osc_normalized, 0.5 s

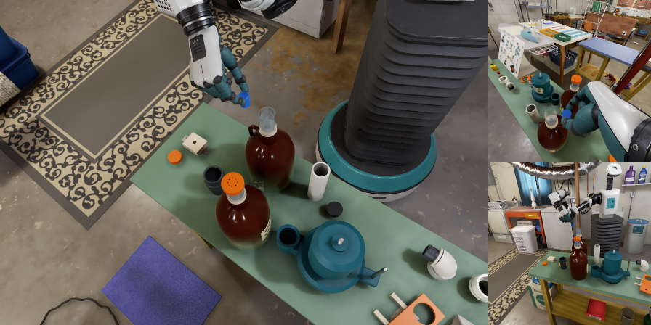R 535 -462 336, 0 50 -86, 100 -1 0, 8, tips 15 30 124, 16 60 125, 7 45 63, -10 43 56, -22 41 51. Base. Camera 923 -320 817, -44 -19 -88, -21 97 -11

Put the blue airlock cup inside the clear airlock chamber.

[0.017, 0.263, -0.054, -0.013, -0.018, -0.014, 1.00, 0.000, 0.000, 0.000, 0.000, 0.000, 0.000, 0.000, 0.000, 0.000, 0.000, 0.000, 0.000, 0.000, 0.000, 0.000, 0.000, 0.000, 0.000]
